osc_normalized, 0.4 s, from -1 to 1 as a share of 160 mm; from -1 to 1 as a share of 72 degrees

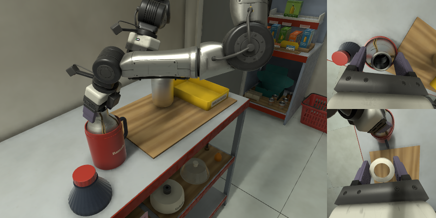R 251 78 291, 43 18 -88, 38 -93 0, 56. L 393 122 202, 27 -34 -90, -79 -62 0, 70. Base. Camera 443 735 576, -33 -77 -54, -91 41 -2

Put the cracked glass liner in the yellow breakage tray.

[0.000, 0.000, 0.000, 0.000, 0.000, 0.000, -0.11, 0.001, -0.003, 0.000, 0.000, 0.000, 0.000, 0.11, 0.000, 0.000, 0.000]
